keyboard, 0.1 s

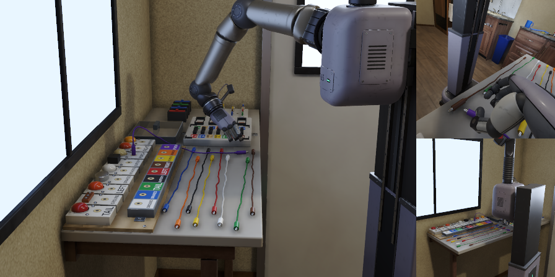R 97 502 1707, 50 86 13, 24 0 -97, 10, tips 15 23 90, 14 56 92, 5 36 62, -8 34 56. Base. Camera 543, 0 28 96, 100 0 0

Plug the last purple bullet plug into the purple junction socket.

-
